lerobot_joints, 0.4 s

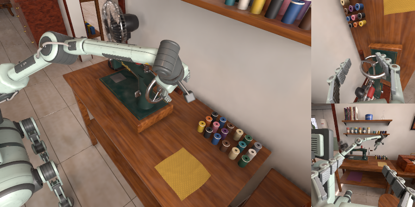R joints 66 39 -9 105 -48 80 -7, 422 -106 428, -12 99 -7, 97 10 -20, 116. L joints -46 145 13 33 -72 98 -25, 535 691 286, -27 55 -79, -1 -82 -57, 79. Torso joints 231. Camera 848 309 682, -53 48 -70, 64 77 5
{"right_j1.pos": 66.0, "right_j2.pos": 38.9, "right_j3.pos": -9.0, "right_j4.pos": 105.1, "right_j5.pos": -47.9, "right_j6.pos": 79.6, "right_j7.pos": -7.3, "right_grip.pos": 100, "left_j1.pos": -46.0, "left_j2.pos": 144.5, "left_j3.pos": 12.7, "left_j4.pos": 32.8, "left_j5.pos": -71.9, "left_j6.pos": 98.4, "left_j7.pos": -24.6, "left_grip.pos": 68, "t1.pos": 231.0}

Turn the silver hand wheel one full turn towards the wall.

{"right_j1.pos": 65.9, "right_j2.pos": 38.9, "right_j3.pos": -8.9, "right_j4.pos": 105.1, "right_j5.pos": -47.8, "right_j6.pos": 79.7, "right_j7.pos": -7.3, "right_grip.pos": 100, "left_j1.pos": -50.4, "left_j2.pos": 146.6, "left_j3.pos": 20.7, "left_j4.pos": 25.3, "left_j5.pos": -76.8, "left_j6.pos": 102.8, "left_j7.pos": -27.1, "left_grip.pos": 75, "t1.pos": 230.7}
